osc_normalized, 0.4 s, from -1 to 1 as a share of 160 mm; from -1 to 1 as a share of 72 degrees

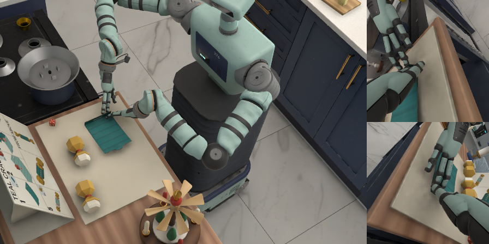R 477 -181 23, 15 -24 -96, 52 85 -13, 25, tips 47 87 63, 23 120 82, 5 130 80. L 476 -5 5, 18 21 -96, -45 88 11, 26, tips 47 -87 62, 22 -122 80, 5 -130 82. Base. Camera 1045 838 1433, -43 -42 -80, -79 60 11

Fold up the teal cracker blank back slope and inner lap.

[-0.002, 0.028, -0.009, 0.000, 0.000, 0.000, 0.40, 0.000, 0.000, 0.000, -0.007, -0.009, 0.016, -0.005, 0.002, 0.014, 0.000, 0.000, 0.000, 0.000, 0.000, 0.000, 0.41, 0.000, 0.000, 0.000, 0.004, 0.004, 0.009, -0.015, 0.017, 0.035, 0.000, 0.000, 0.000]
